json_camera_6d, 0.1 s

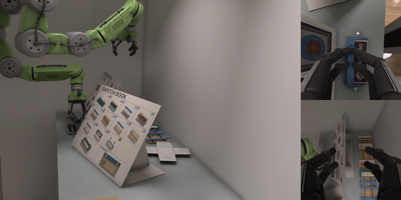R -138 -250 1454, -24 61 76, 95 -2 32, 62, tips 18 -39 147, 18 39 147, -18 38 147, -18 -39 147. L -366 102 1442, 8 98 -15, -94 2 -34, 0, tips 18 7 146, 18 -6 146, -18 -10 147, -18 9 147. Base. Camera 496, 6 -97 -22
{"right": {"position": [-0.138, -0.250, 1.454], "rotation": [-0.207, -0.795, 0.570, 0.947, -0.017, 0.320], "gripper": 0.062, "thumb": [0.018, -0.039, 0.147], "index": [0.018, 0.039, 0.147], "middle": [-0.018, 0.038, 0.147], "ring": [-0.018, -0.039, 0.147]}, "left": {"position": [-0.366, 0.102, 1.442], "rotation": [0.332, -0.172, -0.928, -0.940, 0.024, -0.341], "gripper": 0.000, "thumb": [0.018, 0.007, 0.146], "index": [0.018, -0.006, 0.146], "middle": [-0.018, -0.010, 0.147], "ring": [-0.018, 0.009, 0.147]}, "base": [0.000, 0.000, 0.000]}

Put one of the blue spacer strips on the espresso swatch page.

{"right": {"position": [-0.138, -0.250, 1.454], "rotation": [-0.207, -0.795, 0.570, 0.947, -0.018, 0.319], "gripper": 0.062, "thumb": [0.018, -0.039, 0.146], "index": [0.018, 0.039, 0.147], "middle": [-0.018, 0.039, 0.147], "ring": [-0.018, -0.039, 0.147]}, "left": {"position": [-0.367, 0.107, 1.443], "rotation": [0.332, -0.172, -0.928, -0.940, 0.025, -0.341], "gripper": 0.000, "thumb": [0.018, 0.005, 0.145], "index": [0.018, -0.003, 0.145], "middle": [-0.018, -0.004, 0.144], "ring": [-0.018, 0.004, 0.144]}, "base": [0.000, 0.000, 0.000]}
